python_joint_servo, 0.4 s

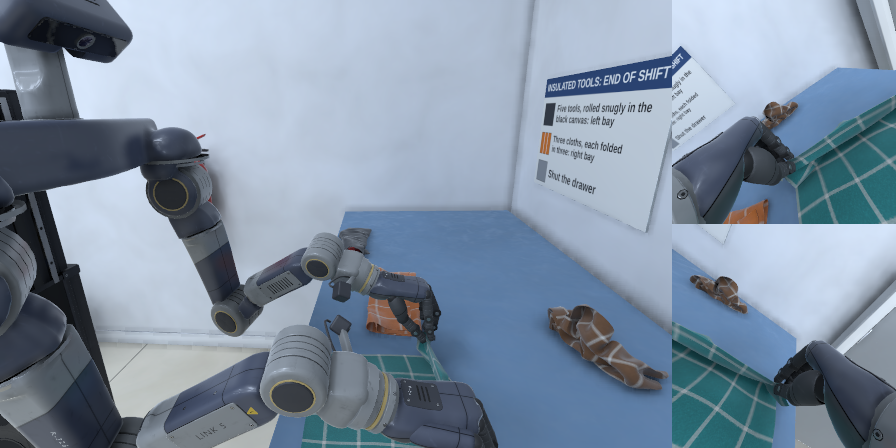R joints -36 19 34 107 -4 -61 -4, 570 -143 892, 41 8 -91, 91 1 41, 0, tips 15 40 126, 22 53 126, 3 49 126, -13 47 122, -27 49 109. L joints 7 19 -28 106 -11 -65 25, 564 95 892, 41 -7 -91, -91 -1 -41, 0, tips 16 -37 125, 21 -51 126, 4 -48 126, -13 -47 122, -28 -49 110. Torso joints 527. Base. Camera 454 -475 1282, -8 95 -30, 100 7 -4
right.servo_j([-0.620, 0.324, 0.600, 1.873, -0.066, -1.071, -0.071])
right.gripper.move(0.000)
right.move_thumb(0.015, 0.040, 0.126)
right.move_index(0.022, 0.053, 0.126)
right.move_middle(0.003, 0.049, 0.126)
right.move_ring(-0.013, 0.047, 0.122)
right.move_little(-0.027, 0.049, 0.109)
left.servo_j([0.126, 0.323, -0.493, 1.856, -0.196, -1.130, 0.433])
left.gripper.move(0.000)
left.move_thumb(0.016, -0.037, 0.125)
left.move_index(0.021, -0.051, 0.126)
left.move_middle(0.004, -0.048, 0.126)
left.move_ring(-0.013, -0.047, 0.122)
left.move_little(-0.028, -0.049, 0.110)
torso.move(0.527)
base.move(0.000, 0.000, 0.000)

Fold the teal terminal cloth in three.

right.servo_j([-0.707, 0.032, 0.592, 1.968, -0.076, -0.760, 0.113])
right.move_thumb(0.016, 0.057, 0.120)
right.move_index(0.021, 0.045, 0.123)
right.move_middle(0.004, 0.044, 0.124)
left.servo_j([0.147, 0.060, -0.509, 1.946, -0.394, -0.832, 0.471])
left.move_thumb(0.016, -0.055, 0.119)
left.move_index(0.020, -0.041, 0.122)
left.move_middle(0.004, -0.043, 0.123)
left.move_ring(-0.013, -0.048, 0.122)
